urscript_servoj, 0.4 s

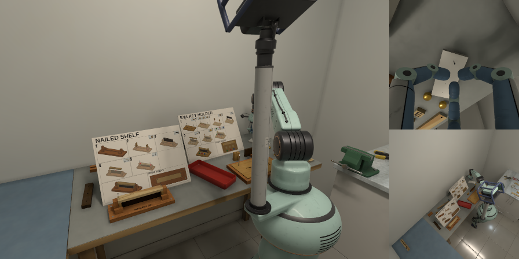R joints 30 56 55 5 64 45, 577 -334 73, 3 1 -100, 23 -97 0, 16, tips 0 -16 133, 13 8 133, -14 8 133. Torso joints 306. Base. Camera -524 675 634, 84 -41 -35, -44 -90 0
servoj([0.5272, 0.9693, 0.9515, 0.0790, 1.1154, 0.7792])
rq_move(227)
set_thumb([0.000, -0.016, 0.133])
set_index([0.013, 0.008, 0.133])
set_middle([-0.014, 0.008, 0.133])
set_torso([0.306])
set_base([0.000, 0.000, 0.0000])

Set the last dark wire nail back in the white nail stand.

servoj([0.5198, 1.0007, 0.8994, 0.0618, 1.1578, 0.8043])
set_thumb([0.000, -0.017, 0.133])
set_index([0.013, 0.007, 0.133])
